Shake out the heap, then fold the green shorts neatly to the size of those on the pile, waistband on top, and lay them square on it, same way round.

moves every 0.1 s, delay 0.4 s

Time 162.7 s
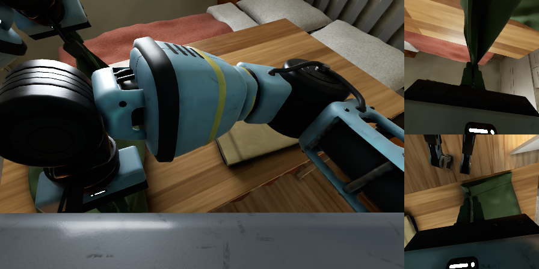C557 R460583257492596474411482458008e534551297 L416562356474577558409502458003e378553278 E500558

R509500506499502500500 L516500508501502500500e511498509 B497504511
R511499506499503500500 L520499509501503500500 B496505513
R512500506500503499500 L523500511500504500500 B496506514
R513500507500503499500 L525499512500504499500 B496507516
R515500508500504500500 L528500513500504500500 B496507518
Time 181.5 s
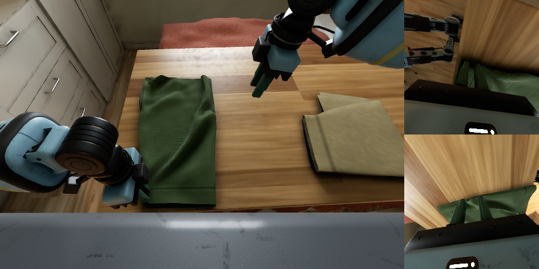C557 R528581330482598501496500400028e602541290 L459615274515598488489514598014e376571269 E500558

L472480538507499501500
L474484538507499500500
L477489533506498500500
L486495520
L496498508
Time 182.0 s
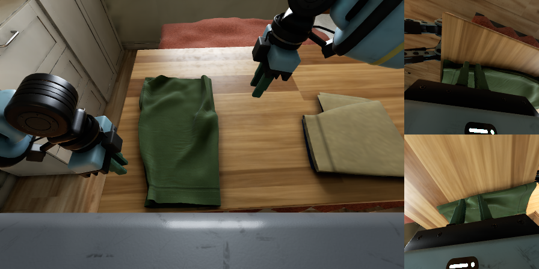C557 R528581330482598501496500400028e602541290 L445602289514599496486506599014e368561264 E500558

hold
hold
hold
hold
L500500499
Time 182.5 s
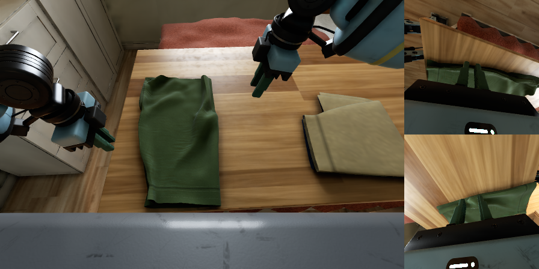C557 R528581330482598501496500400028e602541290 L437598301514599502484500599014e364557261 E500558

hold
L500500499
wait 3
R497502506501501499480 L505499514502497501494
R495503512503502499500 L510498528503493502500
R493506516504502498500 L512498536504491502500e520501525
R493508517504503498500 L512500538504491502500e520500524
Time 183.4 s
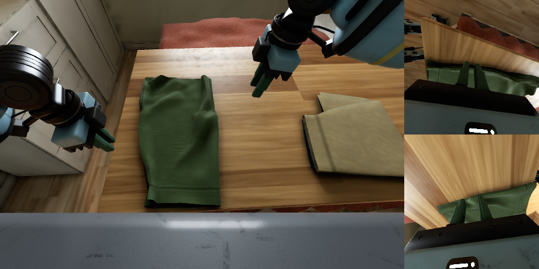C557 R528580330482598501496500400028e602541290 L437598300514599502484500599014e364557261 E500558

R491509517505503498500 L513500541505490502500e522501524
R491509518505503498500 L514501543505489502500
R490509518505503498500 L514501544506489502500
R490510518505503498500 L514502545506488503500
R489510518506503498500 L514501545506488503500
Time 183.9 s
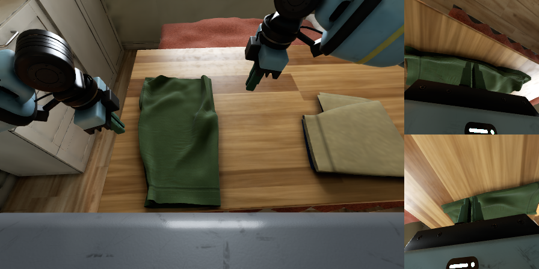C557 R525583336485599506493505400006e597542292 L441598314510599509473494596005e372558270 E500558

R488510519506503498500 L515501545506488502500
R487510519506503498500 L515503546506487501500
R486510518506503498500e483498506 L515505546507486499500
R486510518506504498500e481499506 L516508545508486497500e529500515
R486509518506504498500 L516512543509486496500
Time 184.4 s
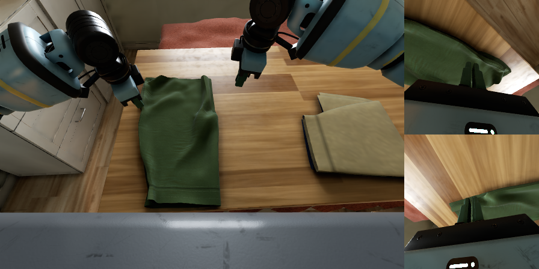C557 R520588346489598516488515402006e590543295 L449598338503598519454484587005e386559283 E500558

R485509517506503498500 L512515537508487496500
R485510516506503498500 L507519528507490497500
R485509516506503498500 L501524519505494498500
R485509515506503499500 L497528512
R484508514506503500500 L494520509
